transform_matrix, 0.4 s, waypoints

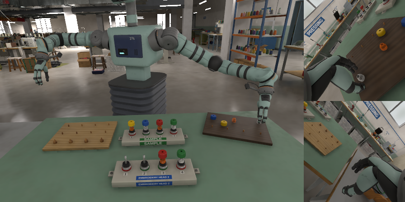R 428 -330 204, 0 -1 -100, 94 34 0, 50, tips 12 8 105, 20 71 106, 5 70 106. L 146 734 38, 0 0 -100, -100 -9 0, 40, tips 13 -13 105, 20 -65 106, 5 -65 105. Base. Camera 1058 604 457, -84 -40 -37, -41 91 -3
right matrix: -0.344 0.939 0.002 0.428 0.939 0.344 -0.009 -0.330 -0.009 -0.002 -1.000 0.204; gripper: 0.050; thumb: 0.012 0.008 0.105; index: 0.020 0.071 0.106; middle: 0.005 0.070 0.106
left matrix: 0.092 -0.996 -0.003 0.146 -0.996 -0.092 -0.002 0.734 0.001 0.003 -1.000 0.038; gripper: 0.040; thumb: 0.013 -0.013 0.105; index: 0.020 -0.065 0.106; middle: 0.005 -0.065 0.105
base: 0.000 0.000 0.000

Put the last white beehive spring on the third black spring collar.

right matrix: -0.344 0.939 0.001 0.428 0.939 0.344 -0.010 -0.330 -0.009 -0.003 -1.000 0.204; gripper: 0.051; middle: 0.005 0.071 0.105
left matrix: 0.091 -0.996 -0.004 0.147 -0.996 -0.091 -0.001 0.734 0.001 0.004 -1.000 0.023; gripper: 0.025; thumb: 0.013 -0.020 0.105; index: 0.020 -0.056 0.106; middle: 0.005 -0.057 0.105
